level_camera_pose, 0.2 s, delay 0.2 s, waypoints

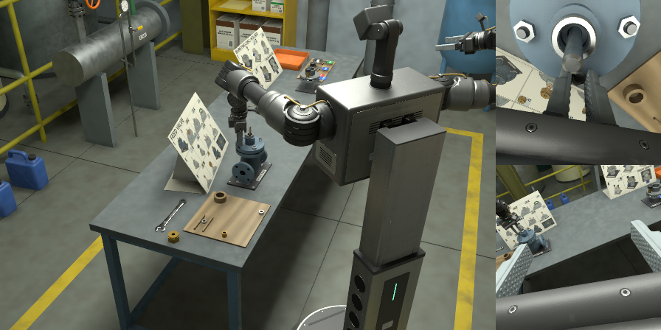R 749 725 1935, -79 29 54, 57 4 82, 110. L -40 1138 1900, 0 100 0, 13 0 -99, 16. Base. Camera 2118, 0 55 83, 100 0 0
R687681734421529554557504582110 L490784725500600500513500401016 B500500500

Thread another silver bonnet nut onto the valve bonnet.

L490784725500600500512500401024
